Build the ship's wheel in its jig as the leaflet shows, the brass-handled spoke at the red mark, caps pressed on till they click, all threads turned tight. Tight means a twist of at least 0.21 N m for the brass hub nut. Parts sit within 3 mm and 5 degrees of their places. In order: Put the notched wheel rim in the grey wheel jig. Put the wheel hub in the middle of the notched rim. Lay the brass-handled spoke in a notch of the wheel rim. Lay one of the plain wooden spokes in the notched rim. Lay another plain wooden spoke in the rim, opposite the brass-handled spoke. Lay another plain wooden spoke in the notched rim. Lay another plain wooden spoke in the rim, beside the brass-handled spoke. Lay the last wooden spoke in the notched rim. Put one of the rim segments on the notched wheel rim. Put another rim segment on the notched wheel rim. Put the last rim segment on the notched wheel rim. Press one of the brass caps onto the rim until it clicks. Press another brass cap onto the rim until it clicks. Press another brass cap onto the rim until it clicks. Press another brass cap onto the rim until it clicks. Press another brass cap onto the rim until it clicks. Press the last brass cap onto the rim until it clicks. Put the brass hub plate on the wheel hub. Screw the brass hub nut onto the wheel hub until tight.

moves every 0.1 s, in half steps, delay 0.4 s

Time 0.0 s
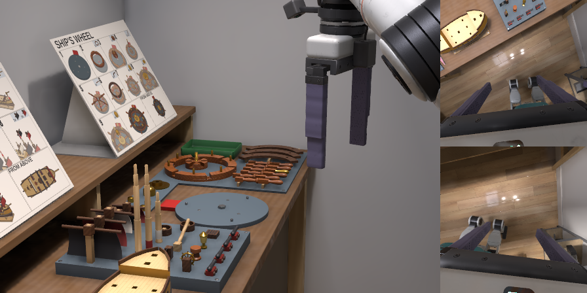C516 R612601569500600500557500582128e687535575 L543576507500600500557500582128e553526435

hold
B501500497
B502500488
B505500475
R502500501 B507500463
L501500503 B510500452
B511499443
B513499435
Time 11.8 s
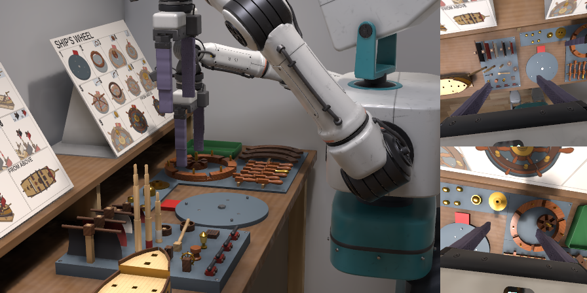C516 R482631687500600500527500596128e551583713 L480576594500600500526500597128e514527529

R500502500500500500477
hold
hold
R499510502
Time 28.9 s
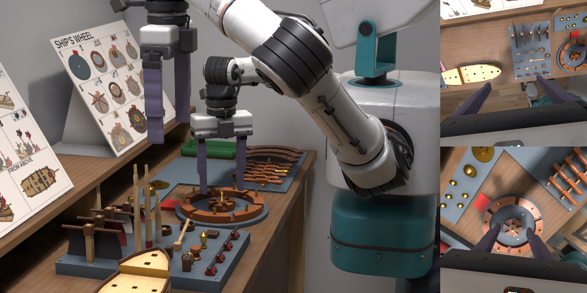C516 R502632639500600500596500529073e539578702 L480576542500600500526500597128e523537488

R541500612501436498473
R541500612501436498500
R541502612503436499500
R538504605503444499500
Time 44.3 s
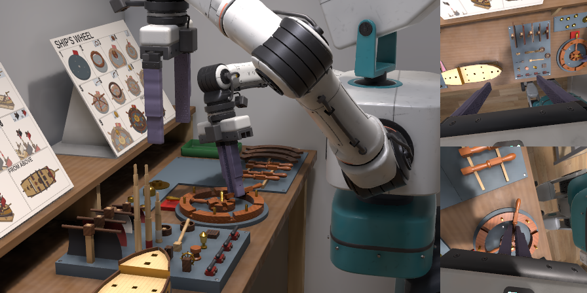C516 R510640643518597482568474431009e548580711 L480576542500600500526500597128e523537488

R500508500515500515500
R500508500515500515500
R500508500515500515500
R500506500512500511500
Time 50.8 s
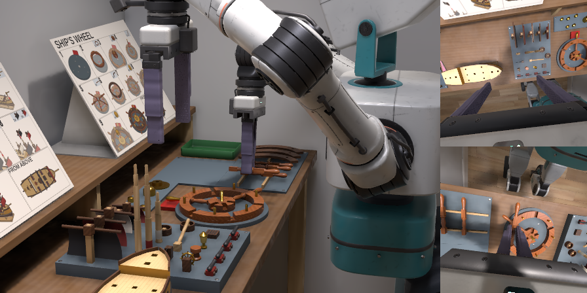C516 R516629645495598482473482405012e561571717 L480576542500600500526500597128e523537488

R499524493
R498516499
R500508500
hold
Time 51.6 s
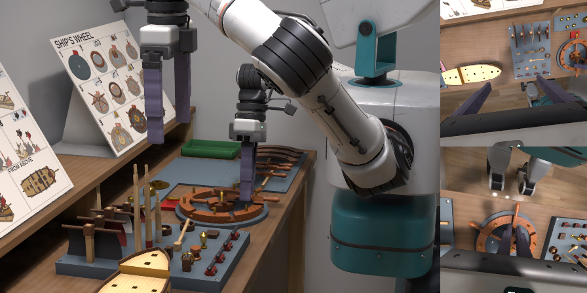C516 R515638631493597475473474407012e554575714 L480576542500600500526500597128e523537488

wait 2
R500504500500498500500
R500508500500496500500
R502510501
R502508501
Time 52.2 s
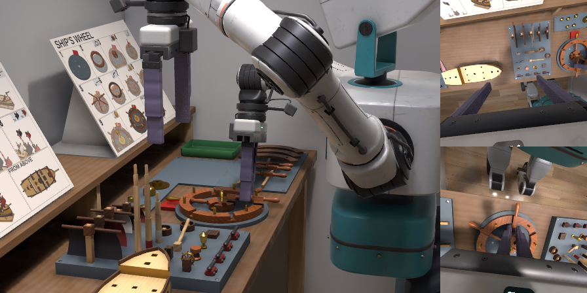C516 R515639631493597475473474407012e554575714 L480576542500600500526500597128e523537488

R501506503
hold
R501502503505500498500
R501504503513500498500
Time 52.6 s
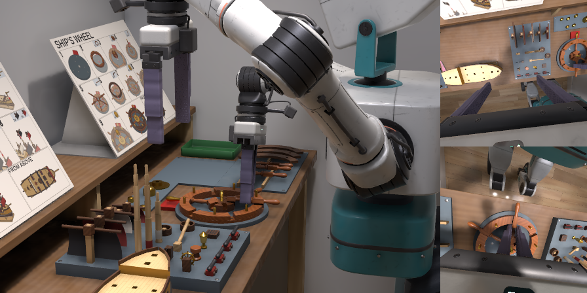C516 R515640631493597475475474407012e554576714 L480576542500600500526500597128e523537488

R500506500518500496500
R500506500522500494500
R500508500522500494500
R500508500521500495500
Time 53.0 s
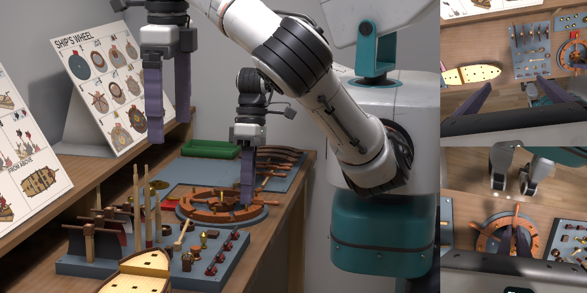C516 R515641631494597477475477406012e554576714 L480576542500600500526500597128e523537488

R500506500515500497500
R500506500511500497500e482486479
hold
hold
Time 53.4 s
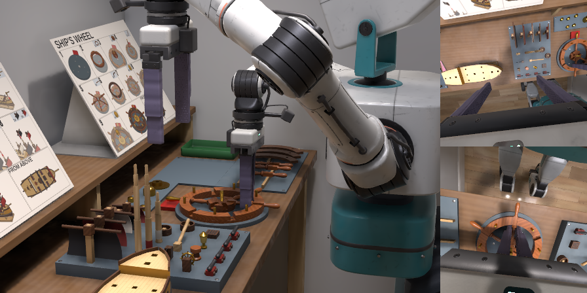C516 R515642631499600495474495404012e543571705 L480576542500600500526500597128e523537488

hold
R500502500500500500510
R500502500500500500507
hold
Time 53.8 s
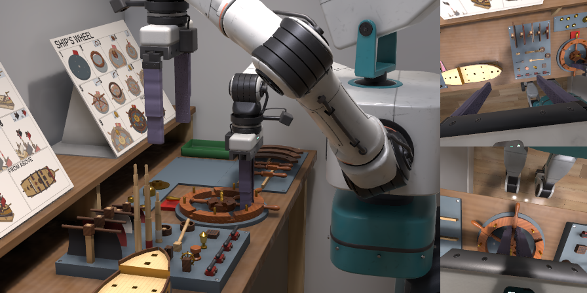C516 R515643631500600500474500404012e540569702 L480576542500600500526500597128e523537488

hold
R500496500
R500482500
R500466500
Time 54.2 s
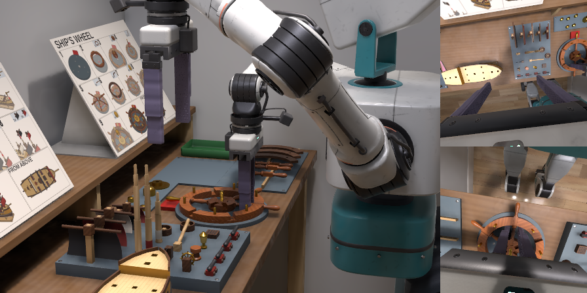C516 R515643631500600500474500404019e540570702 L480576542500600500526500597128e523537488

R500454504
R501448514
R504456543
R509470576
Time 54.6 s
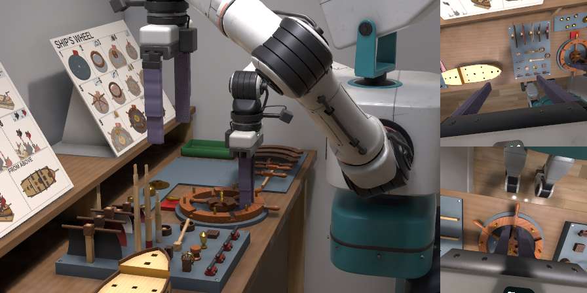C516 R515639631500600500474500404019e541568702 L480576542500600500526500597128e523537488

R513486596
R513494605
R513498610e588522553
R514500612e590522545
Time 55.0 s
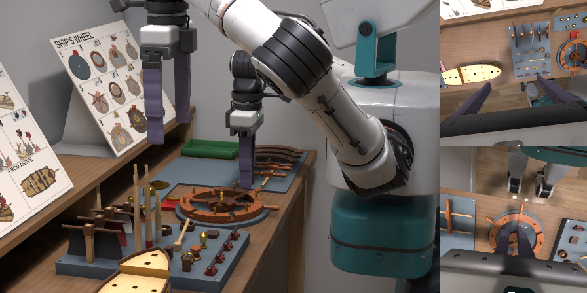C516 R515631638500600500474500404019e545565705 L480576542500600500526500597128e523537488

R512502611e584524534
R512504607503502499500
R510508594
R510512578
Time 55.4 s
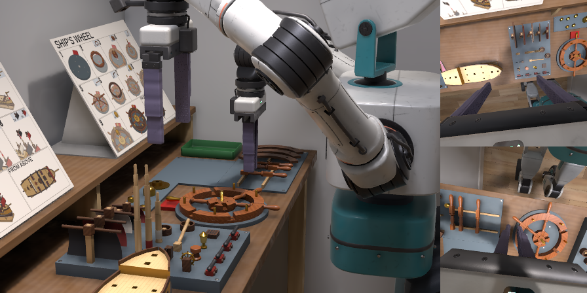C516 R519629664500600499474499404019e569571720 L480576542500600500526500597128e523537488

R506518551
R502520529
R500516512
R501512503
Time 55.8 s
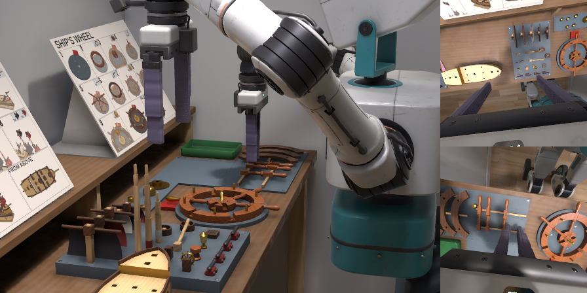C516 R521631685500600499473500404019e584577725 L480576542500600500526500597128e523537488

hold
R500502500
hold
hold
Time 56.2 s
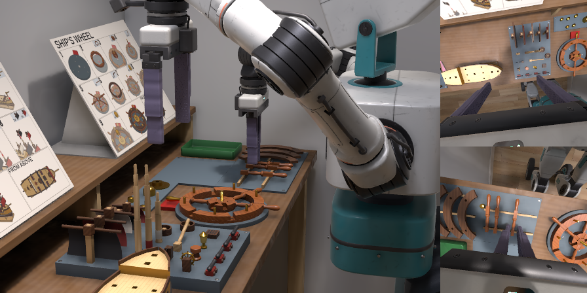C516 R522635689500600500473500404019e586579725 L480576542500600500526500597128e523537488

R500510500499500502500
R500518500
R500524500
R500526500
R501526498
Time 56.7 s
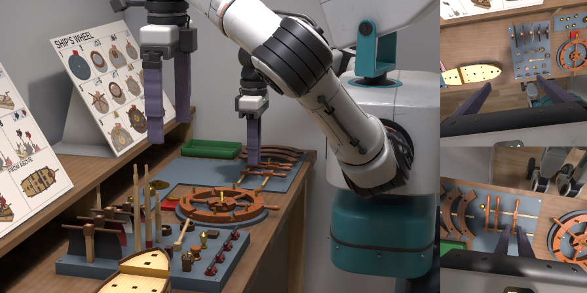C516 R522636689500600500473500404019e587579725 L480576542500600500526500597128e523537488

R501520498
R500512500
R499508502
hold
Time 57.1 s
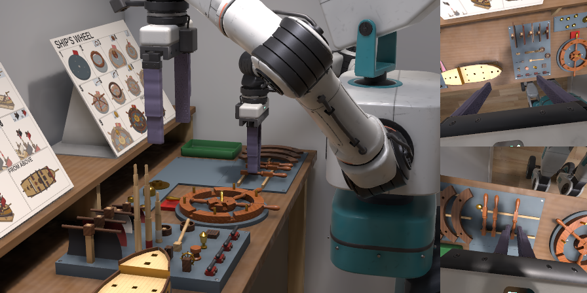C516 R522641689500600500473500404019e587581726 L480576542500600500526500597128e523537488

hold
R500500500500500500481
hold
hold
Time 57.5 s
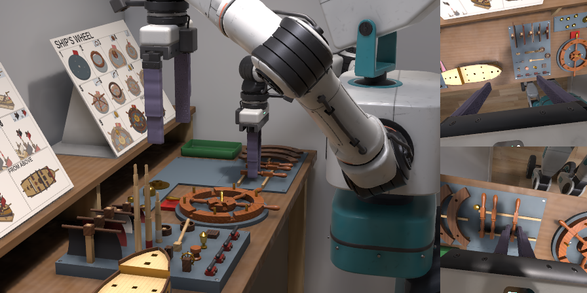C516 R522643689500600500473500404019e587581726 L480576542500600500526500597128e523537488

hold
hold
hold
hold
hold
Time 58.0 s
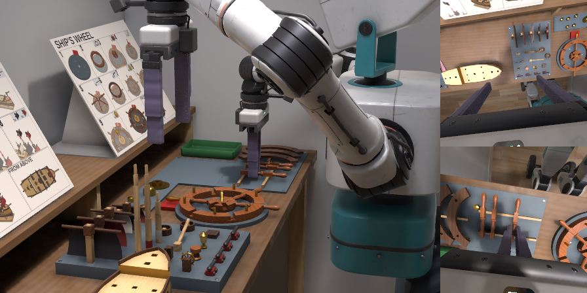C516 R522643689500600500473500404009e587581726 L480576542500600500526500597128e523537488

R500480500
R500460496500502500500
R495446479497508501500
R490442460496516500500e472472494
R481454426493532501500e454464488
R473474396491548504500
R468490384489554508500
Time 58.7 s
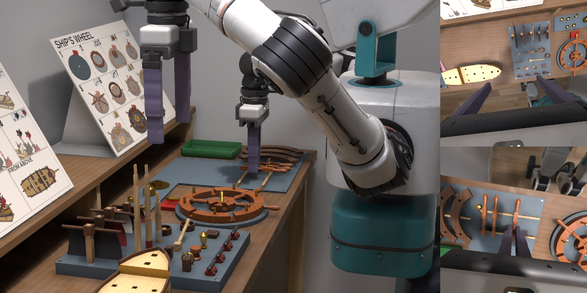C516 R522638688499600500472499404009e586579725 L480576542500600500526500597128e523537488

R469496382486556508500
R469500382485558510500
R466500383489558512500
R466502383491558513500e419462449
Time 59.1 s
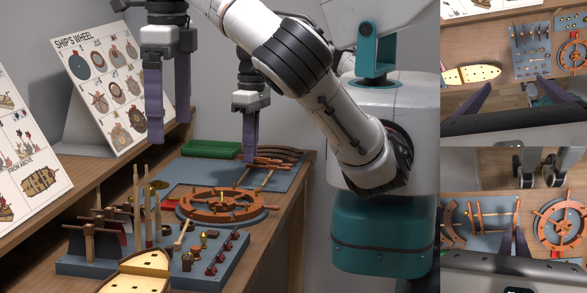C516 R517629670496600495446494416009e573572722 L480576542500600500526500597128e523537488

R467506386491556513500e416460436
R470518401493544512500
R476528423495532509500
R486534451495518504500
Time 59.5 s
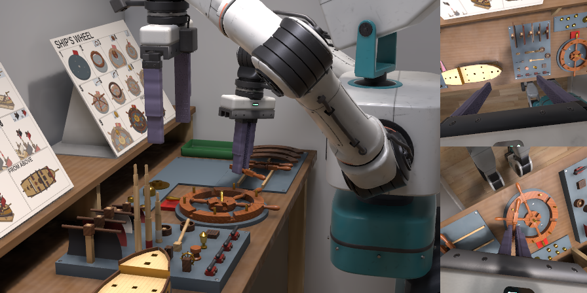C516 R510629645485599492417483447009e556566713 L480576542500600500526500597128e523537488

R492534477496508503500
R497526494499502502500
R499516497
R500508500
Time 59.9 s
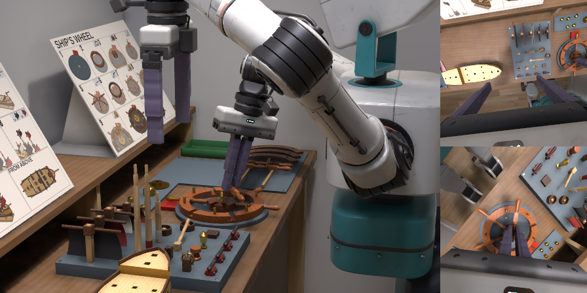C516 R504633625476597494407475474009e542562700 L480576542500600500526500597128e523537488

hold
hold
hold
hold
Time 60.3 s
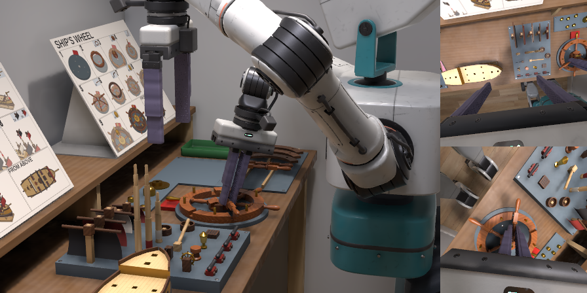C516 R504638623475597494406474476009e540564700 L480576542500600500526500597128e523537488

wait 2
R500506500
R500512500
R500512500
R500508500
R502506501
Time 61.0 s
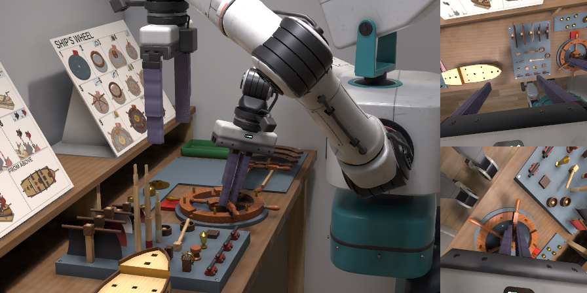C516 R504638624475597494406474476009e541564700 L480576542500600500526500597128e523537488

hold
R502502501501500494500
R502504501502500488500
R503506499504500484500
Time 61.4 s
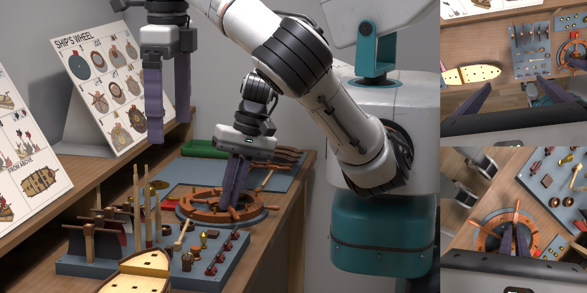C516 R504641624475597494406474476009e540565700 L480576542500600500526500597128e523537488

R503506499504500480500
R500508500505500478500
R500510500505500478500
R500508500504500484500
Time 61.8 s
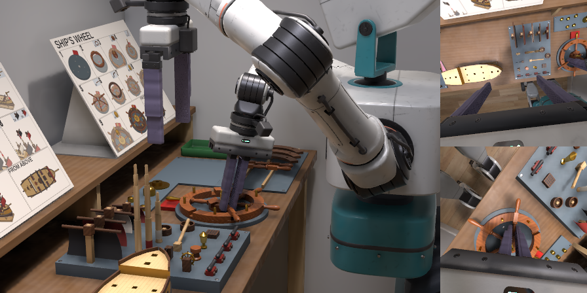C516 R504641624481598495405480476009e539566699 L480576542500600500526500597128e523537488

R500504500503500490500
R500502500
hold
hold
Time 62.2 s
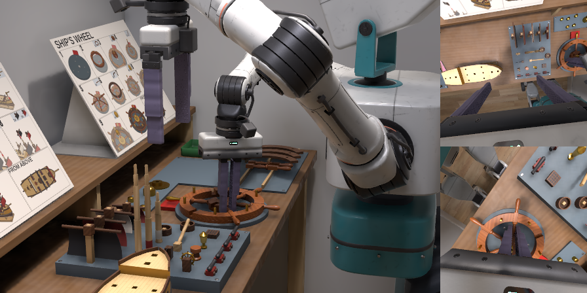C516 R504643624498600499403498475009e534567693 L480576542500600500526500597128e523537488

R500502500500500500510
hold
hold
hold
R500490500
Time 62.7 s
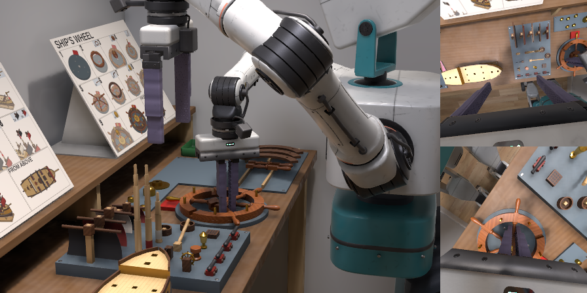C516 R504643624500600500403500475009e533567693 L480576542500600500526500597128e523537488

R500470500
R500452504
R504444514500498500500
R510450540500488500500e534476530
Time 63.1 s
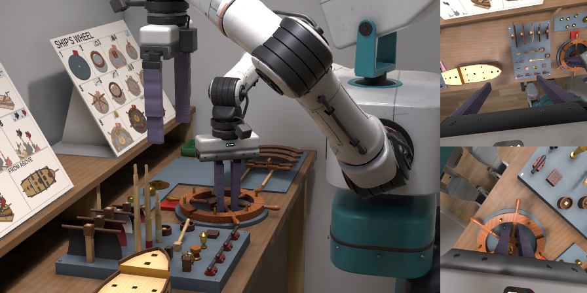C516 R504643624500600500403500475019e533567693 L480576542500600500526500597128e523537488

R519464577500474500500
R527482604500462500500
R531494615501454498500
R531500618501450498500
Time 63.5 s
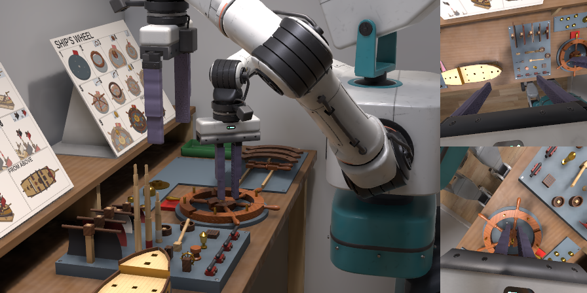C516 R505632628500600500404500471019e538562696 L480576542500600500526500597128e523537488

R533500619500448500500
R534500621502448501500
R532502620503448499500
R530502619503448499500e595524531
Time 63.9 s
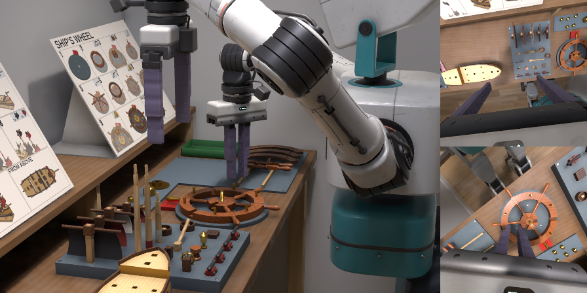C516 R511629648500600499416499446019e551565709 L480576542500600500526500597128e523537488

R532500620503448499500
R530502612503454499500
R526510599503464499500
R520516575503478499500
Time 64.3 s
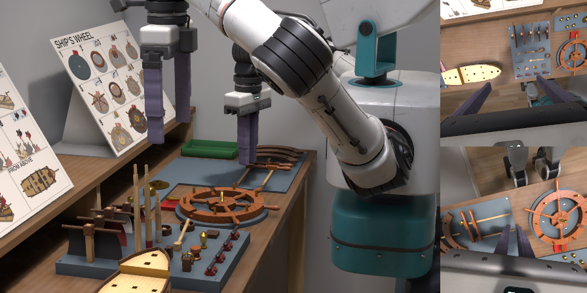C516 R518630675500600499443499418019e572574722 L480576542500600500526500597128e523537488

R513520546
R505520523500498500500
R500516509
R501510503
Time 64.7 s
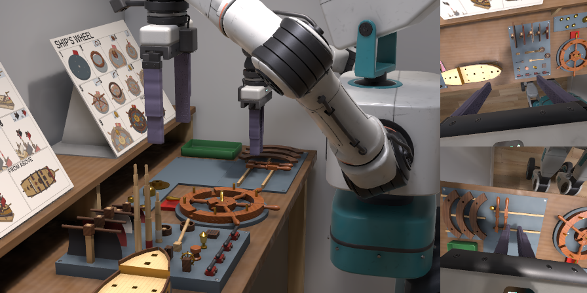C516 R525631699500600500472500404019e593580726 L480576542500600500526500597128e523537488

R500504500
hold
hold
R500510500
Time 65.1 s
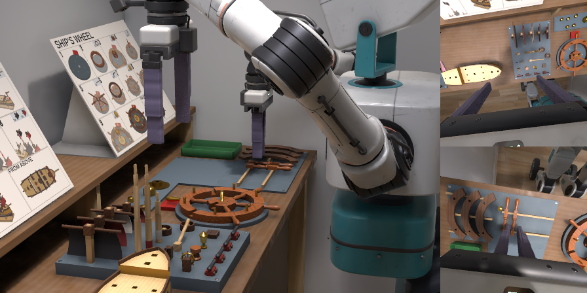C516 R526635702500600499473499404019e596582726 L480576542500600500526500597128e523537488

R503518499503500499500
R503524499
R500526500
R500524500
R500518500
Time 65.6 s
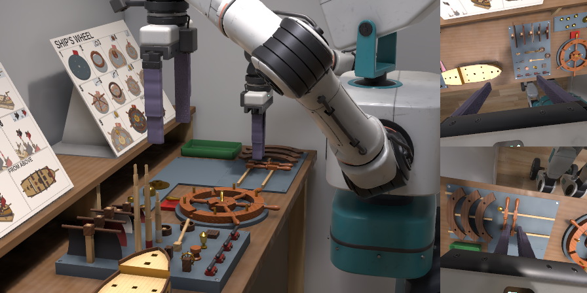C516 R526636702500600500473500404019e596582726 L480576542500600500526500597128e523537488

R500514500
R500508500
hold
hold
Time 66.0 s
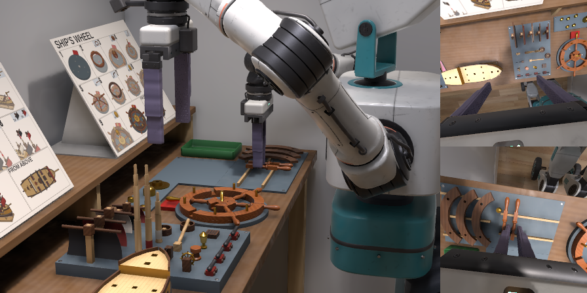C516 R526642702500600501473501404019e596583726 L480576542500600500526500597128e523537488

R500500500500500500481
hold
hold
hold
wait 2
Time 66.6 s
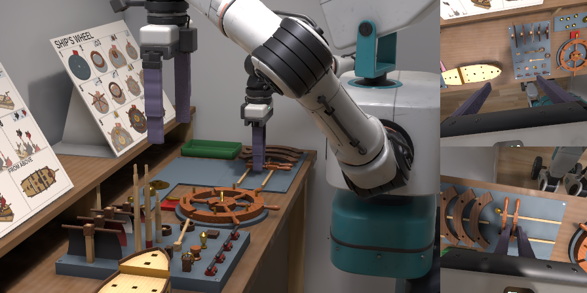C516 R526643702500600501473501404019e596583726 L480576542500600500526500597128e523537488

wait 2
R500480500
R497458496500496500500
R489444478502478501500
R480442457505456498500
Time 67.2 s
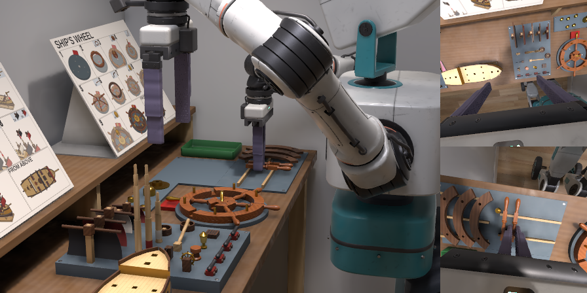C516 R526643702500600501473501404009e596583726 L480576542500600500526500597128e523537488

R468456437510428499500e433466493
R459476421511406501500e425462486
R454492413511398504500e425472484
R453498411511396506500
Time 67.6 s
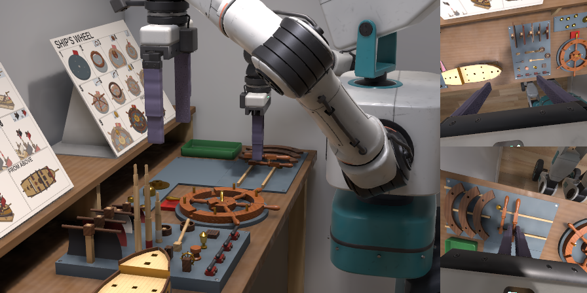C516 R523632697500600503489503401009e591580726 L480576542500600500526500597128e523537488

R452500408510394508500
R453500406506394510500
R452502405503394511500e450492479
R453504406502398513500
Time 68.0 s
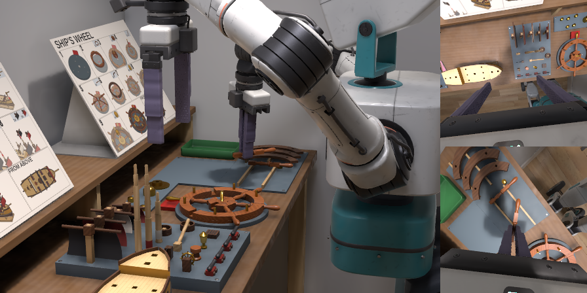C516 R514629679493599510560512421009e574574722 L480576542500600500526500597128e523537488

R455514411499408513500
R463528423497424510500
R476536448497454505500
R488534475498482504500
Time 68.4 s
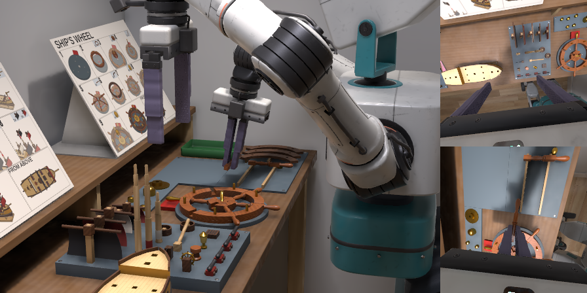C516 R504629658479598504597521488009e561572717 L480576542500600500526500597128e523537488

R495526493
R498516499
R500508500
hold
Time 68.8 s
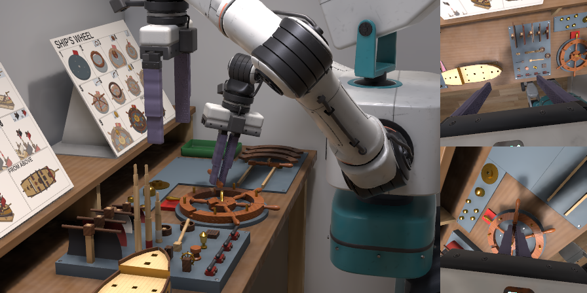C516 R498635647476597494594525524009e555575714 L480576542500600500526500597128e523537488

hold
hold
hold
hold
